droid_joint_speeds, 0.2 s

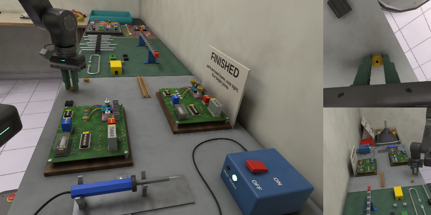R joints -73 40 113 0 27 -11, 226 323 19, 0 -1 -100, -99 10 0, 21. Torso joints 427. Base. Camera 613 -329 361, -7 86 -51, 99 12 7

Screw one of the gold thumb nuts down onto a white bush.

[0.24, -0.30, 0.01, 0.03, 0.28, -1.05, 1.00, -0.001, 0.000, 0.000, 0.00]
